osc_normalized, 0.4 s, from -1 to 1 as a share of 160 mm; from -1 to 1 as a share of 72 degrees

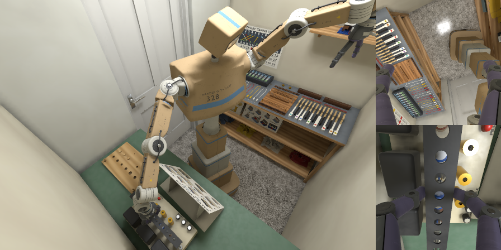R 373 -610 187, 0 1 -100, -34 94 1, 33, tips 0 -24 145, 0 26 146. L 387 436 770, 0 0 -100, 0 -100 0, 126, tips 0 75 146, 0 -74 147. Base. Camera 742 -508 1227, -61 26 -74, 47 88 -7

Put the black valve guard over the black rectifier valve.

[0.001, 0.002, 0.001, 0.000, 0.000, 0.000, 0.40, 0.000, -0.177, 0.063, 0.000, 0.254, 0.109, 0.001, 0.003, -0.003, 0.000, 0.000, 0.000, -1.00, 0.000, 0.000, 0.000, 0.000, 0.000, 0.000, 0.000, 0.000, 0.000]
